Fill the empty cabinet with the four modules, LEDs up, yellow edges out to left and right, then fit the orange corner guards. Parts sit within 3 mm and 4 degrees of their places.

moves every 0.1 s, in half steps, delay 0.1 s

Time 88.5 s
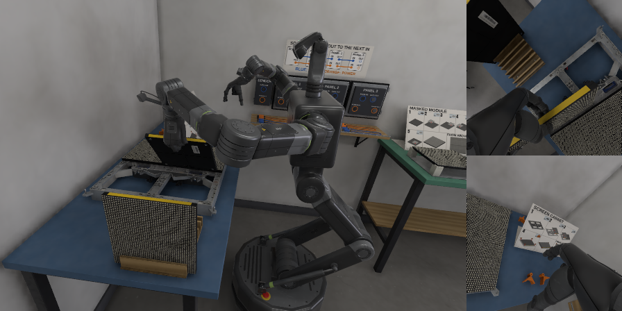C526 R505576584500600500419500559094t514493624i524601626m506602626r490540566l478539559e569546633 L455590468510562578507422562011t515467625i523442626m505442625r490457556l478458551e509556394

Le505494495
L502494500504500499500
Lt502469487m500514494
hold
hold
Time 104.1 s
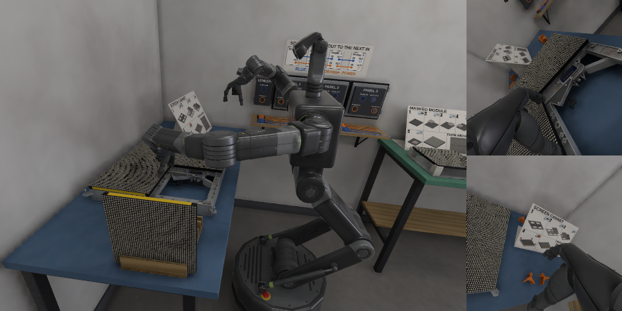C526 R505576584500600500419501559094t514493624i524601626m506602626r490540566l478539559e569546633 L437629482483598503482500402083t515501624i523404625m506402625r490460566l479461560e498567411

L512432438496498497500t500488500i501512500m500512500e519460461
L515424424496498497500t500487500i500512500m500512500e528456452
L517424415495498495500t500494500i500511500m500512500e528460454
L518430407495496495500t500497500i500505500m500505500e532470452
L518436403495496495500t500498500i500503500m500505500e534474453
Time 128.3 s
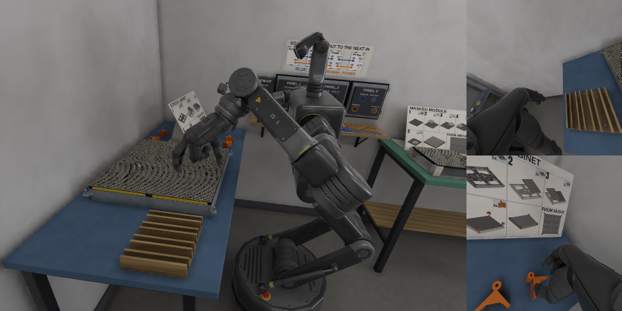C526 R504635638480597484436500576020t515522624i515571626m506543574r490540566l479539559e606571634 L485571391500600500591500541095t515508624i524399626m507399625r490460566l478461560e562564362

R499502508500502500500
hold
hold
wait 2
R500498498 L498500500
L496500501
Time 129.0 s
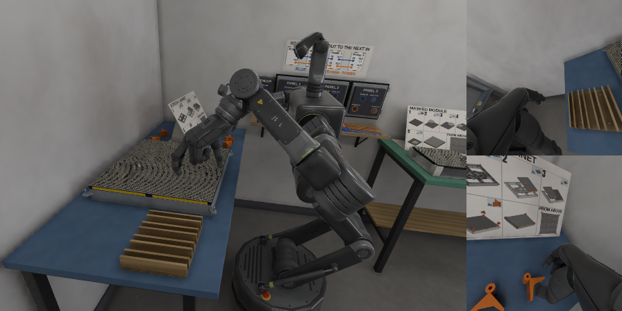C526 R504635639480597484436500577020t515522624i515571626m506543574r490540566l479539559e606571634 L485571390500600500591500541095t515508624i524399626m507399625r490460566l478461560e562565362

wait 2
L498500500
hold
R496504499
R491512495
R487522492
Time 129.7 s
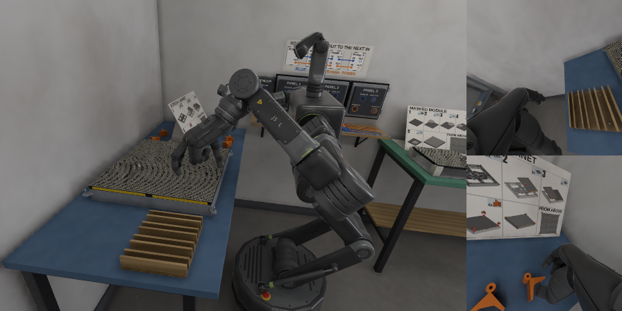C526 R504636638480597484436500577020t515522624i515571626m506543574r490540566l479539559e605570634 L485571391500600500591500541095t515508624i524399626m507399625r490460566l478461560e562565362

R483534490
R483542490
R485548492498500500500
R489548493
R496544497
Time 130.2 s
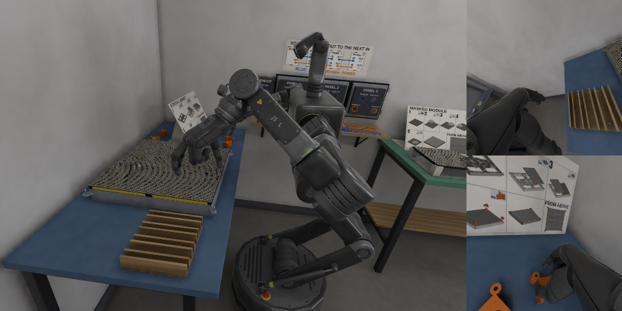C526 R500646636480597483436501577020t515522624i515571626m506543574r490540566l479539559e596569636 L485571391500600500591500541095t515508624i524399626m507399625r490460566l478461560e562565362

R500536498
R500526500
R500514500
hold
hold
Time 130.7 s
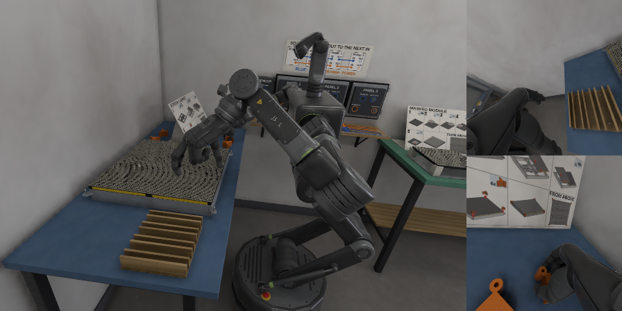C526 R500653636480596483436500577020t515522624i515571626m506543574r490540566l479539559e593568636 L485571390500600500591500541095t515508624i524399626m507399625r490460566l478461560e562565362

hold
Rt500504500i500496500
Rt500506500i500493500
Rt500506500
Rt499505500i500493500
Rt500504500i501493500
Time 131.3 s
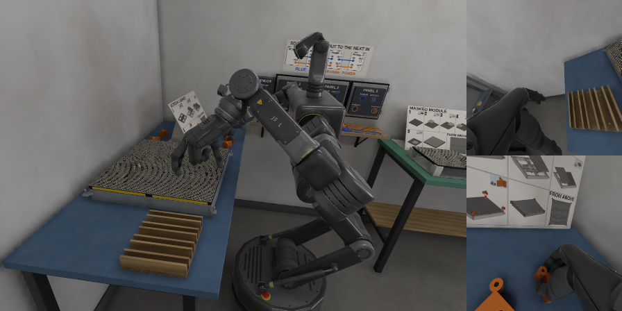C526 R500653636480597483436500577010t515529624i515564626m506543574r490540566l479539559e593568636 L485572390500600500591500541095t515508624i524399626m507399625r490460566l478461560e562565362

Rt500504500i501493500
Rt500505500i500495500
Rt500501500i500496499
Rt501508497i502489496m500500499r500500499l500500499
Rt502516494i504481492m500500497r500500497l500500497
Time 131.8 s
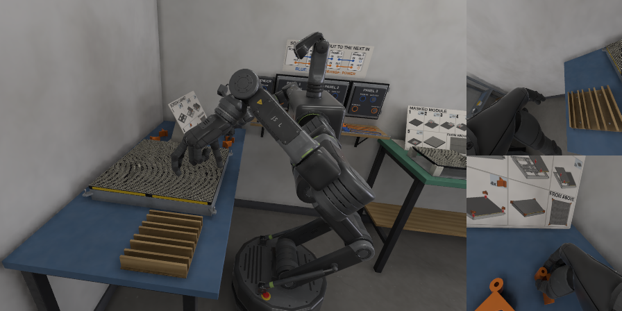C526 R500653636480597483436500577005t515531625i516558626m506543574r490540566l479539559e593568636 L485571390500600500591500541095t515508624i524399626m507399625r490460566l478461560e562565362

R498500500t502522492i504479491
R498492500m500500497r500500497l501500497
R498480500t502523492m500500497r500500497
R498458498t503518494i496483493m500500497r500500497l501501498
R496434497t507509498i494489496m500500497r500500497l500500498
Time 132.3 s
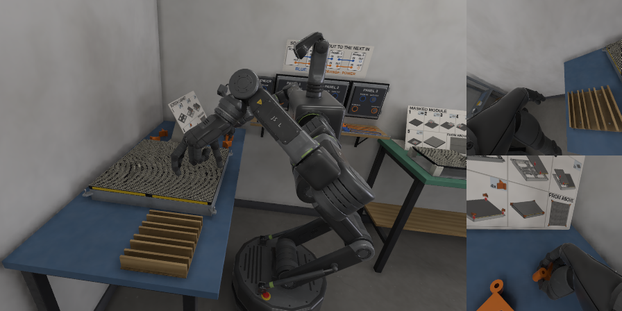C526 R500649636480597483436501577000t510535623i522556626m506543569r490540561l479540555e595568636 L485571391500600500591500541095t515508624i524399626m507399625r490460566l478461560e562565362

R491412493502502500500t510506499i496491497m500500497l500500498
R486404488502504498500m500500497r500501497l500500498
R470416474501506496500t504509497m500500497l500501498
R455438459503508496500t500512496i501489496m500501498
R436462442503508496500t499514495i501487495m500501498r499501499l500501499
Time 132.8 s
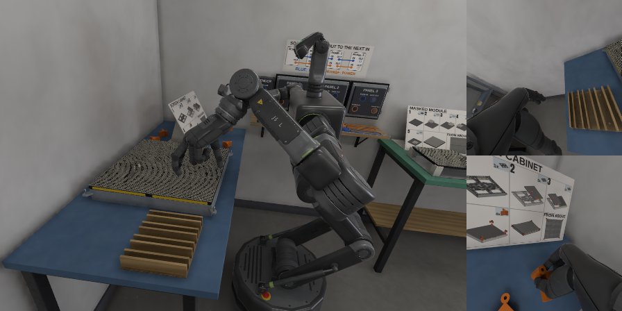C526 R494628630481597486440500580002t519534624i517556625m506544564r490541557l479541552e594567636 L485571391500600500591500541095t515508624i524399626m507399625r490460566l478461560e562565362

R425482431503508496500t498508498i500493497r499501499l500501499
R418494426501508496500i501493497m500501499
R418494424501508496500r500501499
R418496422503508496500
R418496422504508498500
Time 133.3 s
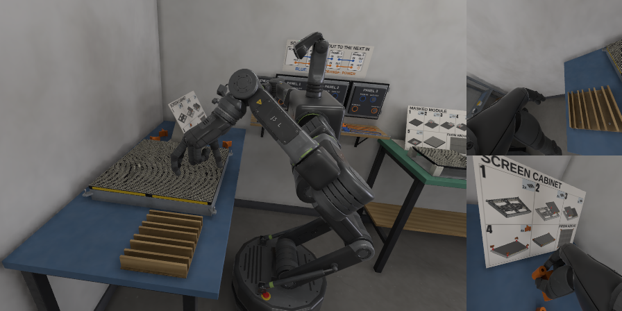C526 R473626611484598489446501584003t517533624i516556625m506545563r490542556l478542551e563562633 L485572391500600500591500541095t515508624i524399626m507399625r490460566l478461560e562565362

R418496422502508498500
R419496421501508496500
R420496423503508496500e391490433
R420494423504508498500e398488424
R420494423502508498500
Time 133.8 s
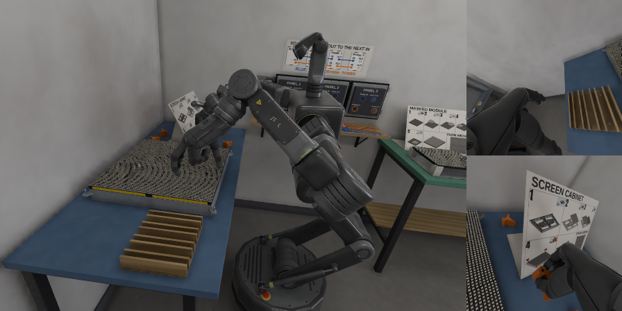C526 R452625591487599493452500588003t517533624i516556625m506545563r490542556l478542551e533560618 L484572390500600500591500541095t515508624i524399626m507399625r490460566l478461560e562565362

R418492422502508498500
R420496423501508496500t499508497r500501500
R420496423502508498500t499509497i502491497 L502498502
R424494429502508498500t499511496i502489496
R433496436504506498500t500513496i502487495
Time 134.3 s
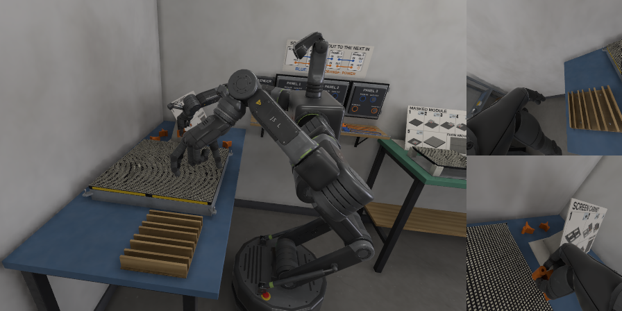C526 R430624571490599495459501591002t516534624i516556625m506545563r490543556l478542551e512561592 L484572390500600500591500541095t515508624i524399626m507399625r490460566l478461560e562565362

R450494452502504500500t501515495i502485494
R466496468500504500500t501517494i503483493
R484496488t502519493i504481492
Rt501512496i502487495
Rt501506498i497493497r500500499
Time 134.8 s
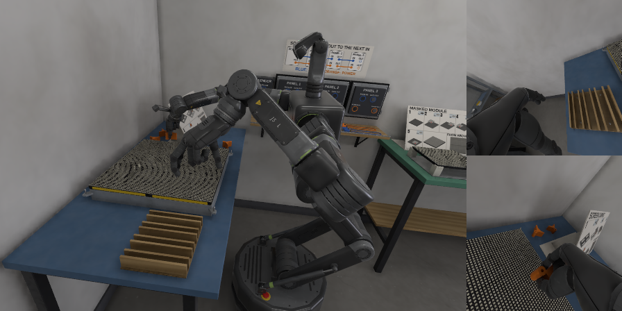C526 R422624563491600496461501592000t513536623i524554625m506545563r490543556l478542551e507563578 L484572390500600500591500541095t515508624i524399626m507399625r490460566l478461560e562565362

Rt505505499i494493497
R502498502t506507499i499493498
Rt506508498
hold
R505498505
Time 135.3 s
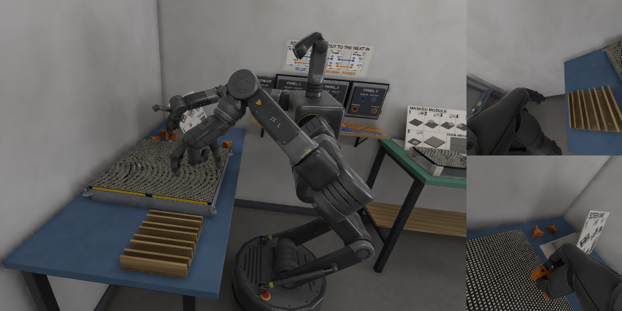C526 R422624563491599496461500592002t516534624i516556625m506545563r490543556l478542551e507563578 L484572390500600500591500541095t515508624i524399626m507399625r490460566l478461560e562565362

hold
hold
Rt501507498
hold
B502502502
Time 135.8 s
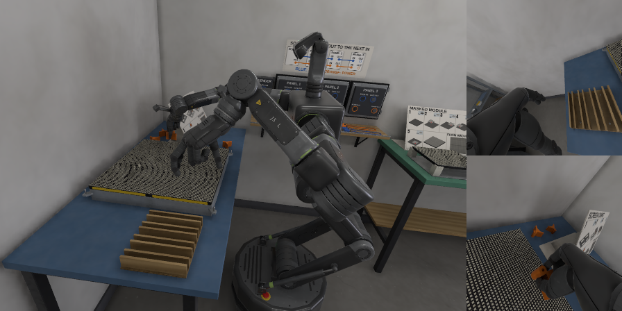C526 R422624564491599496461500592001t516534624i516556625m506545563r490543556l478542551e507563578 L484572390500600500591500541095t515508624i524399626m507399625r490460566l478461560e562565362

B508507508
B517515518
B526524527
B534533536
R496502494502500500500 B540539542
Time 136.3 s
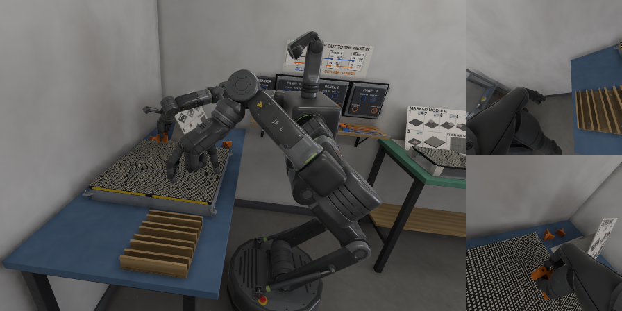C526 R407623543491599494454501589001t515534624i516556625m506545563r490543556l478542551e490563563 L482571375500600499588501547095t515508624i524399626m507399625r490460566l478461560e562565352

R498500494 B544543547
B546545550
B546545550
B543543547
B540540543
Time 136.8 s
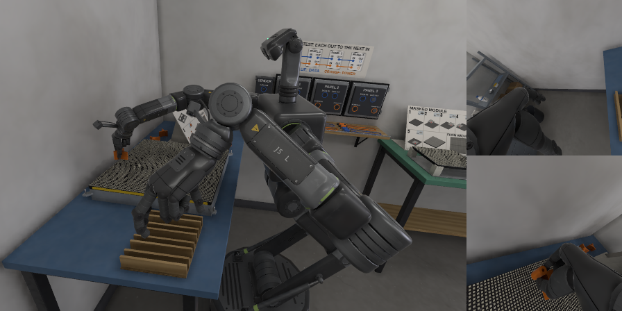C526 R376624488492600494439500580001t515534624i516556625m506545563r490543556l478542551e455563524 L480572336500600500578500562095t515508624i524399626m507399625r490460566l478461560e563565329

B535534537
B527525529
B519517520
B509508510
hold
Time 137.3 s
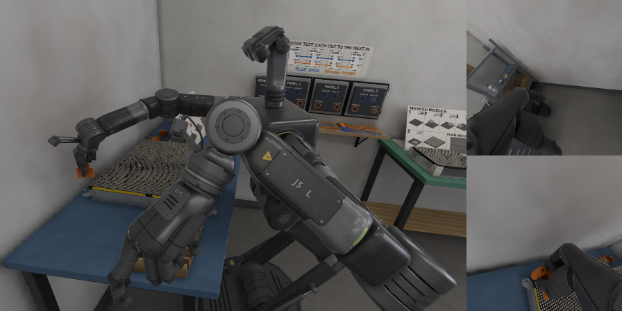C526 R364624457493600494432500573001t515534624i516556625m506545563r490543556l478542551e439563501 L482572315500600500572500569095t515508624i524399626m507399625r490460566l478461560e565565316

hold
hold
hold
hold
hold
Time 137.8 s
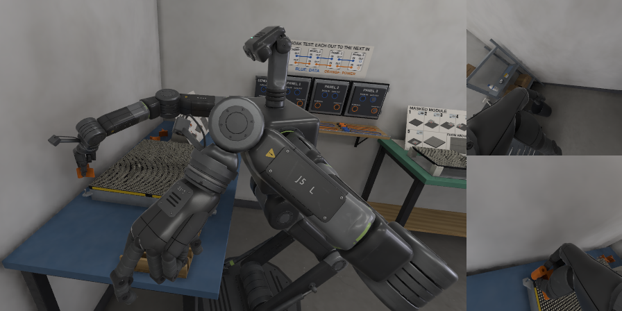C526 R365624457493599493432500573001t515534624i516556625m506545563r490543556l478542551e439563500 L482572316500600500572500569095t515508624i524399626m507399625r490460566l478461560e565565316

hold
hold
R501508504502502500500
R501522504506506501500
R501536504508510502500
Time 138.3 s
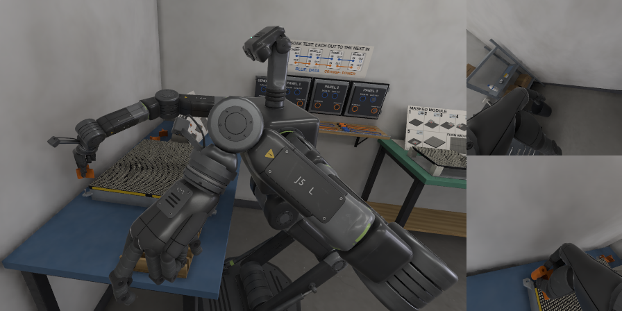C526 R365626458492600495433498575001t515534624i516556625m506545563r490543556l478542551e439565498 L482572316500600500572500569095t515508624i524399626m507399625r490460566l478461560e565565316

R499544506510512502500
R500546508510510500500 L502498502
R503540507506508501500
R505526507
R505514507502502500500
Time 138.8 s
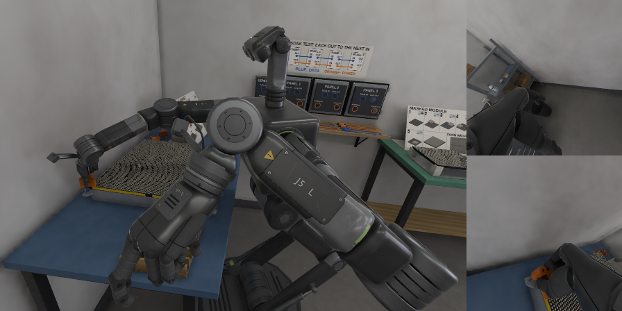C526 R365637459491600502440493579001t515534624i516556625m506545563r490543556l478542551e440571492 L482572315500600500572500569095t515508624i524399626m507399625r490460566l478461560e565565316

R503504507
R503502503
hold
hold
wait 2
R502498502
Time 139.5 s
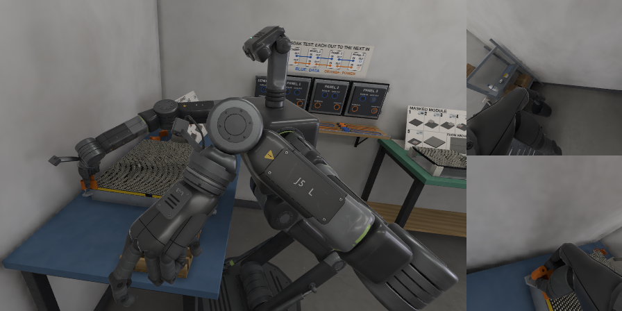C526 R365638460491600503440493580001t515534624i516556625m506545563r490543556l478542551e440572492 L482572316500600500572500569095t515508624i524399626m507399625r490460566l478461560e565565316

R502502502
R500506502
R500512502
R502516502
R503518503
R502516500
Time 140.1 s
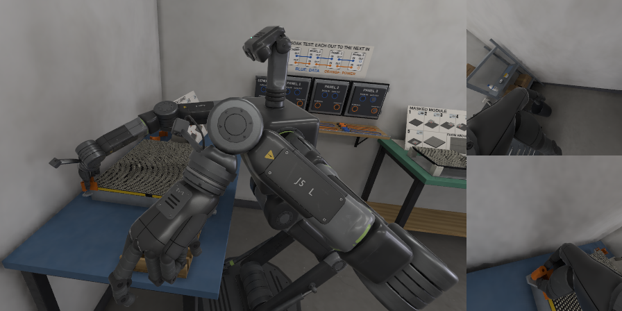C526 R365641460492600503440493580001t515534624i516556625m506545563r490543556l478542551e440574491 L482572316500600500572500569095t515508624i524399626m507399625r490460566l478461560e565565316

R502514500498500500500
R502510502
R502504502
hold
hold
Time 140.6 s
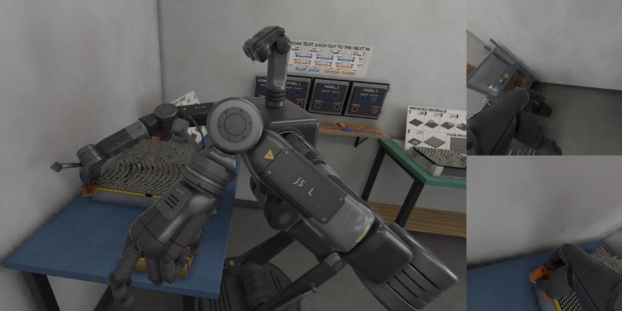C526 R365644459492600502440493580001t515534624i516556625m506545563r490543556l478542551e441576490 L482572316500600500572500569095t515508624i524399626m507399625r490460566l478461560e565565316

hold
Rt501504499i501496499
Rt501500500i500499500
R502496502t500499500i500501500
Rt500498500i500501500
Rt500498500i500502500
Rt500497500i499503500
Rt500492500i499511499m500498503r500499504l500499503
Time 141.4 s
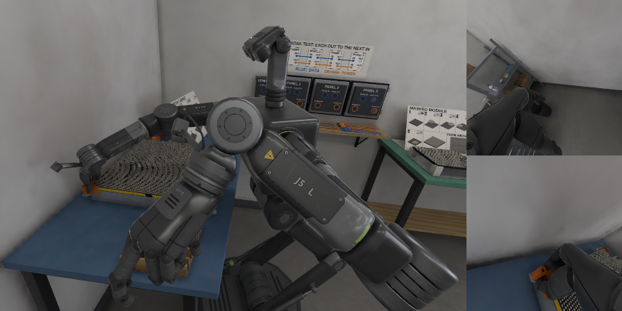C526 R365644459492600502440493580006t515531624i516559626m506545563r490543556l478542551e441576490 L482572316500600500572500569095t515508624i524399626m507399625r490460566l478461560e565565316

Rt500490500i499513499m500499503r500499503
Rt500493500m500499507r500498506l501498506
Ri500504500m500501505r500499504l500499503
Rm500500506r500500504
Rm500500502r500500503l500500502
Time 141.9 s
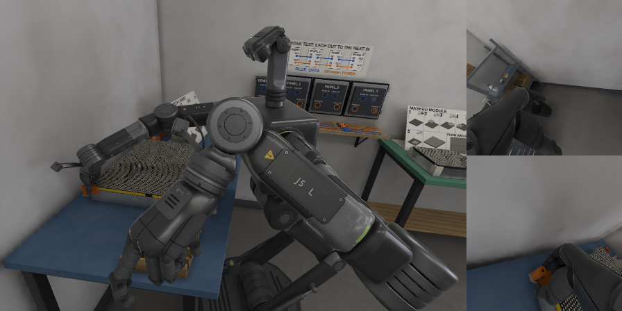C526 R365644459492600502440493580021t515522624i515572625m506544571r490541563l478539556e441576490 L482572316500600500572500569095t515508624i524399626m507399625r490460566l478461560e565565316

Rm500500502
R502496502m500500502r500500502
R502484502r500500502l501500502
R502466502m500500502r500499501
R502446502
R502432502
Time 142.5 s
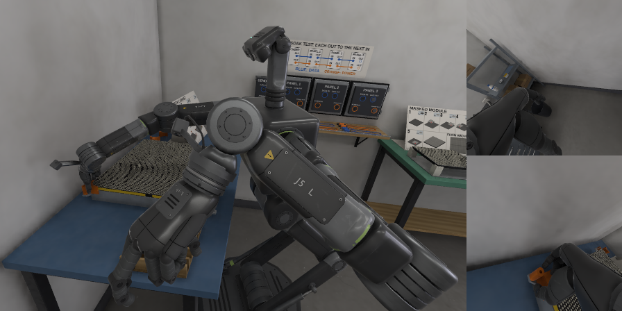C526 R365640459492600502440493580021t515522624i515572625m506544574r490540566l479539559e440572492 L482572316500600500572500569095t515508624i524399626m507399625r490460566l478461560e565565316

R502442502
R502470500
hold
R502498502
hold
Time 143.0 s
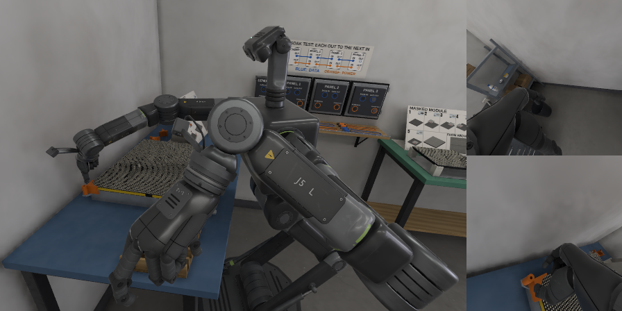C526 R365630459492600502440493580021t515522624i515572625m506544574r490540566l479539559e439568493 L482572316500600500572500569095t515508624i524399626m507399625r490460566l478461560e565565316

hold
R502498502
R501498504
R502496517500498498500
R504494536503496497500
R507492561503492495500
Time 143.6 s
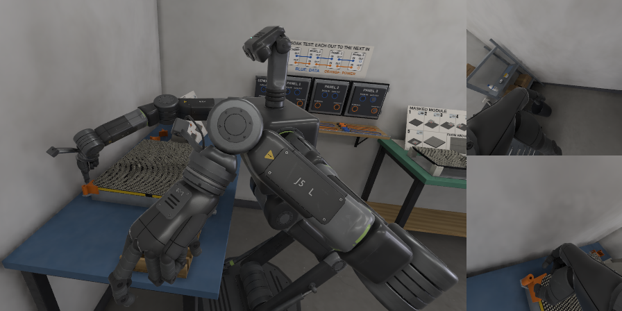C526 R365630461493600503439494579021t515522624i515572625m506544574r490540566l479539559e439567497 L482572315500600500572500569095t515508624i524399626m507399625r490460566l478461560e565565316

R510490580504488491500
R512490599505484489500
R513494605505482487500
R514496610507484487500
R515496606507484487500
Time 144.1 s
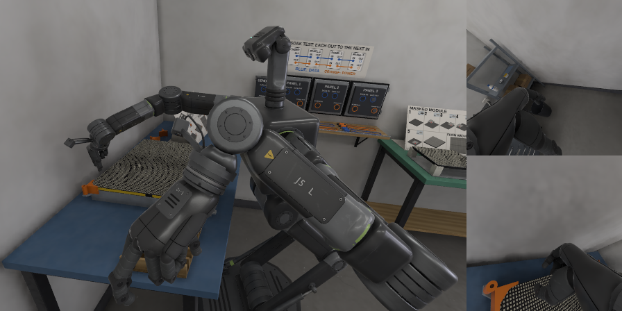C526 R368629484501600507429496570021t515522624i515572625m506544574r490540566l479539559e440562521 L482572316500600500572500569095t515508624i524399626m507399625r490460566l478461560e565565316

R514498608507484489500
R512498607507482489500
R512500607509482490500
R514498608509484490500
R515498606509484490500
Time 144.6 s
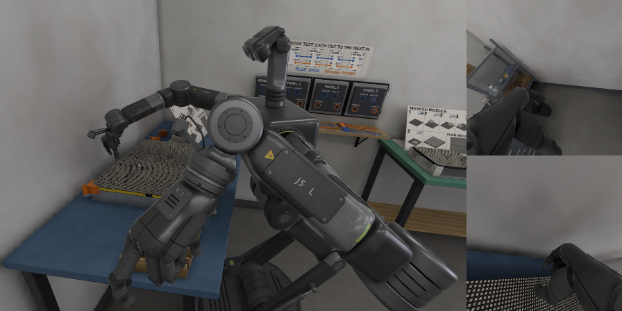C526 R372629513509598515419499558021t515522624i515572625m506544574r490540566l479539559e448560542 L482572316500600500572500569095t515508624i524399626m507399625r490460566l478461560e565565316

R514498608509484490500
R514498608510484490500
R512498607510484490500
R513500604510482492500
R514500608510482492500
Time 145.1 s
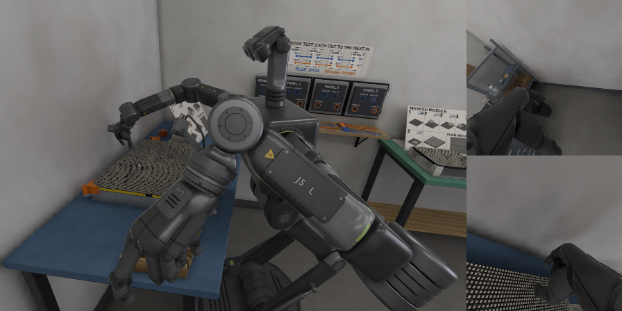C526 R376628541515596525411502546021t515522624i515572625m506544574r490540566l479539559e458560557 L482572316500600500572500569095t515508624i524399626m507399625r490460566l478461560e565565316

R515500606510484492500
R513498605510484492500
R515500606512484492500
R515502606512484492500
R514510602512482494500
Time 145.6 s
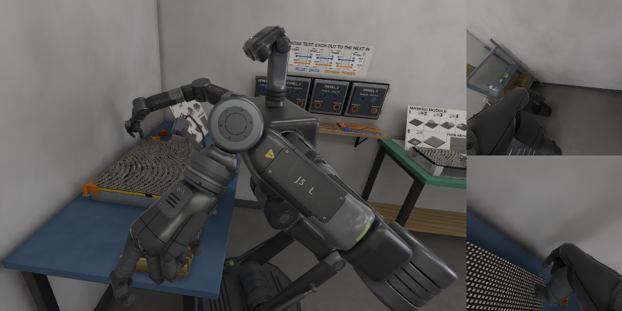C526 R380629569518591537405506532021t515522624i515572625m506544574r490540566l479539559e468561567 L482572316500600500572500569095t515508624i524399626m507399625r490460566l478461560e565565316

R514518600512482494500e526506522
R514526593512484494500
R510528582511486496500
R509524561509490496500
R507516543505494497500
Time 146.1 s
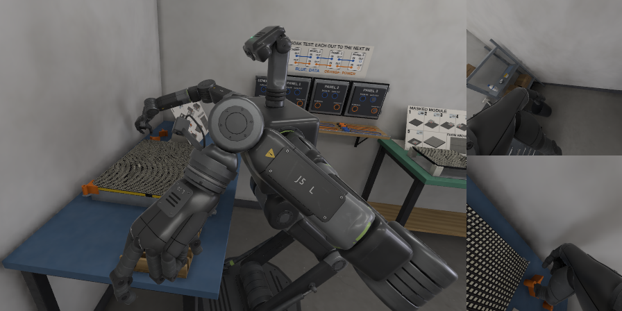C526 R383635593516586548402508519021t515522624i515572625m506544574r490540566l479539559e473564571 L482572316500600500572500569095t515508624i524399626m507399625r490460566l478461560e565565316

R504508519502496498500
R503502507
hold
hold
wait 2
R498498498
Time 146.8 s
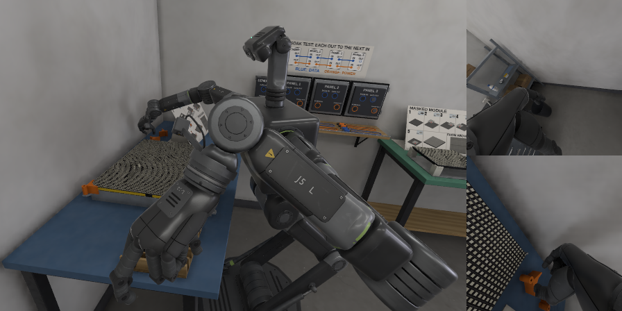C526 R384636597516585550402509516021t515522624i515572625m506544574r490540566l479539559e473564571 L482572316500600500572500569095t515508624i524399626m507399625r490460566l478461560e565565316

R499498496
hold
hold
hold
R502504509
R506510518
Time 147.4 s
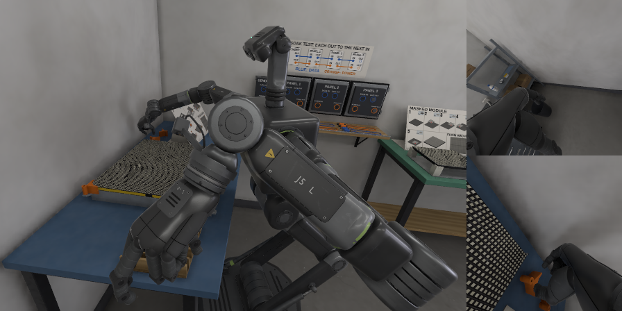C526 R384636597516585550402509516021t515522624i515572625m506544574r490540566l479539559e473565571 L482572316500600500572500569095t515508624i524399626m507399625r490460566l478461560e565565316

R510518529
R510526535500500502500
R510536535
R508540527
R503542513
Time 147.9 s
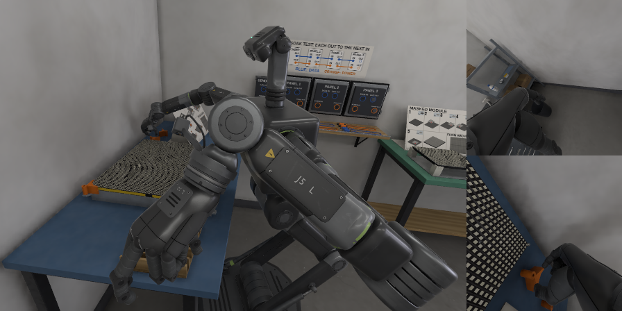C526 R386643605516586549402509517021t515522624i515572625m506544574r490540566l479539559e473568571 L482572316500600500572500569095t515508624i524399626m507399625r490460566l478461560e565565316

R503540505
R500532500
R500522500
R500510500
hold
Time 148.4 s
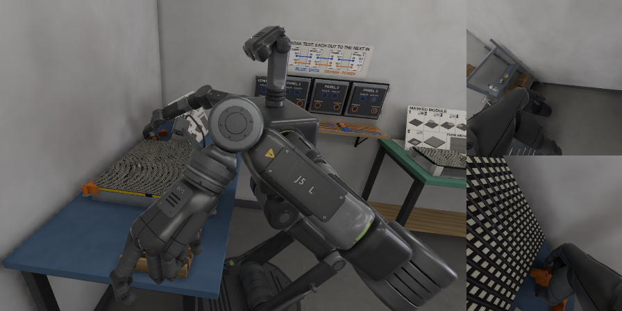C526 R386652606516585549402509517021t515522624i515572625m506544574r490540566l479539559e471571569 L482572316500600500572500569095t515508624i524399626m507399625r490460566l478461560e565565316

hold
R497488493
R497476487
R495460478
R494450472
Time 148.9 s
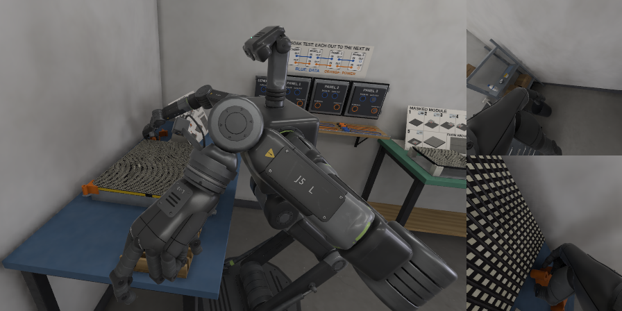C526 R386649605516585550402508516021t515522624i515572625m506544574r490540566l479539559e472569570 L482572316500600500572500569095t515508624i524399626m507399625r490460566l478461560e565565316

R491444467
R491446469
R491456475
R495472485e496486499
R498486491
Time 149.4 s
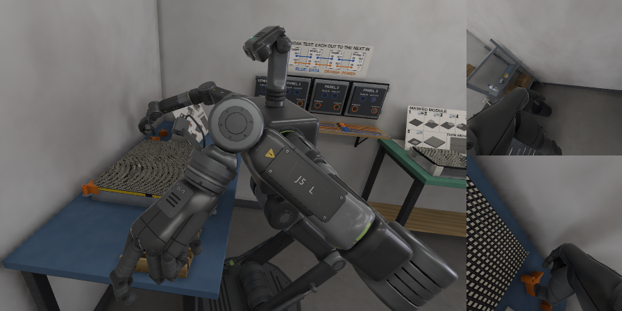C526 R384637598515586549402508517021t515522624i515572625m506544574r490540566l479539559e473565571 L482572316500600500572500569095t515508624i524399626m507399625r490460566l478461560e565565316

hold
hold
R500498500
R500498500
R503502507
R506510518
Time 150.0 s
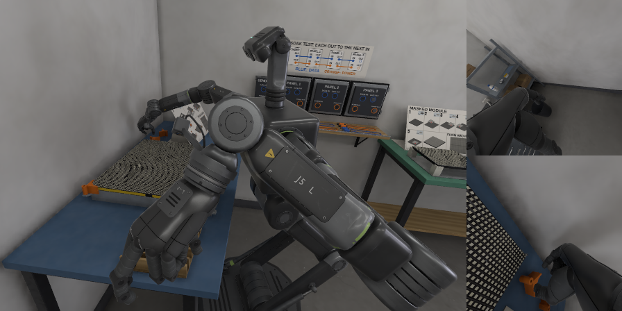C526 R384636597516585549402508516021t515522624i515572625m506544574r490540566l479539559e473564571 L482572316500600500572500569095t515508624i524399626m507399625r490460566l478461560e565565316

R509520531
R512528538500498498500
R512536536
R508540527
R505542513
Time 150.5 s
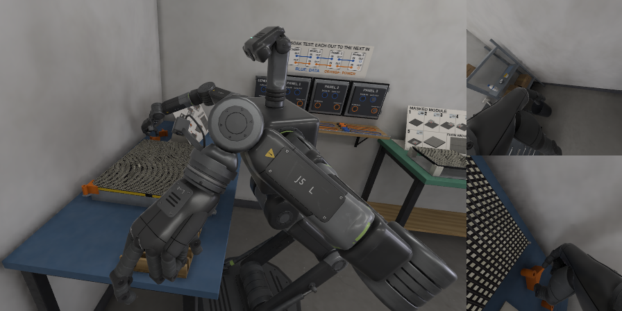C526 R386644606516585550402509516021t515522624i515572625m506544574r490540566l479539559e473567571 L482572316500600500572500569095t515508624i524399626m507399625r490460566l478461560e565565316

R503542505
R500534500
R500522498
hold
hold
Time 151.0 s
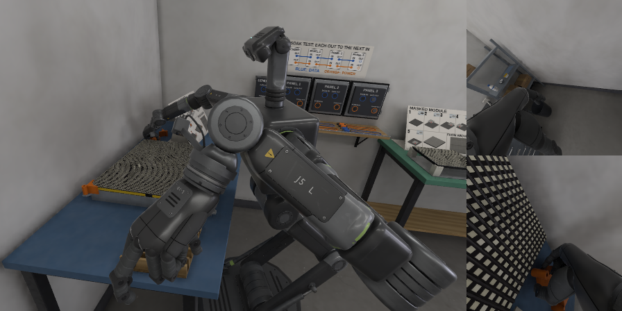C526 R387652606516585550402509516021t515522624i515572625m506544574r490540566l479539559e471570569 L482572316500600500572500569095t515508624i524399626m507399625r490460566l478461560e565565316

hold
R497488493
R495478487
R492462480
R492452473
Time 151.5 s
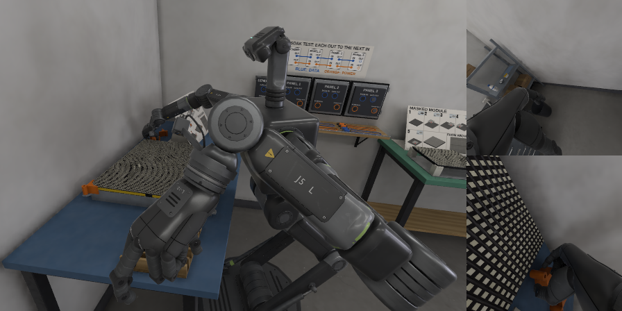C526 R386648604516585550402509516021t515522624i515572625m506544574r490540566l479539559e471569570 L482572316500600500572500569095t515508624i524399626m507399625r490460566l478461560e565565316

R491446469
R491446469500502502500
R493456476
R496470483
R498486491
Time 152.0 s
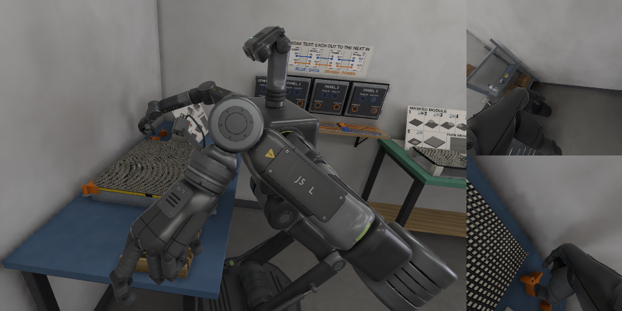C526 R384637597515586549402508517021t515522624i515572625m506544574r490540566l479539559e473565572 L482572316500600500572500569095t515508624i524399626m507399625r490460566l478461560e565565316

hold
hold
R502504509
R506510518
R512518529500500498500
R512526536
